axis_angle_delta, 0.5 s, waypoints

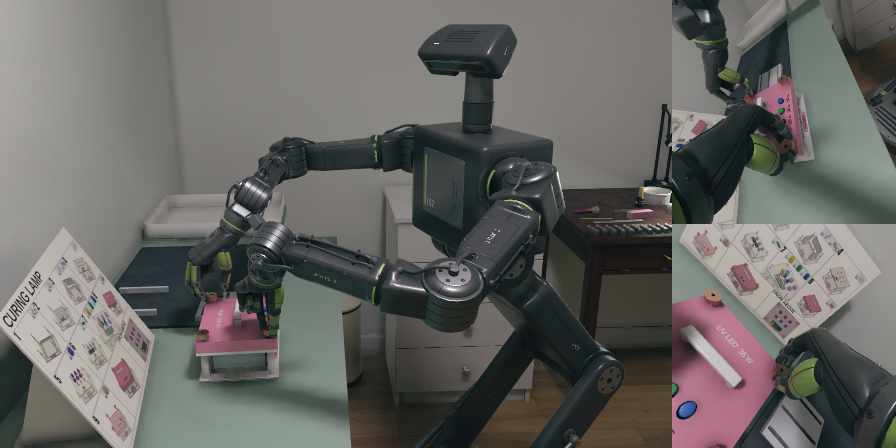R 582 -109 108, 0 0 -100, 100 0 0, 16, tips 15 31 124, 23 61 125, 6 63 125, -10 41 57, -21 41 52. L 511 83 107, -1 1 -100, 0 100 1, 16, tips 16 -31 124, 23 -61 125, 6 -63 124, -9 -41 57, -21 -41 51. Base. Camera 782 1142 661, -34 -89 -31, -93 36 -2

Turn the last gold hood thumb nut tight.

right position: 0.0 0.0 0.1; rotation: -0.01 0.00 -1.00 43.4; gripper: 1.7; thumb: 0.0 -0.1 0.0; index: 0.0 0.2 0.0; middle: 0.0 0.2 0.0; ring: 0.0 0.0 0.0; little: 0.0 0.0 -0.1
left position: -0.1 -0.1 0.1; rotation: -0.01 0.00 -1.00 43.3; gripper: 1.7; thumb: 0.0 0.1 0.0; index: 0.0 -0.2 0.0; middle: 0.0 -0.2 0.0; ring: 0.0 0.0 0.1; little: 0.0 0.0 0.1
base: 0.0 0.0 0.0
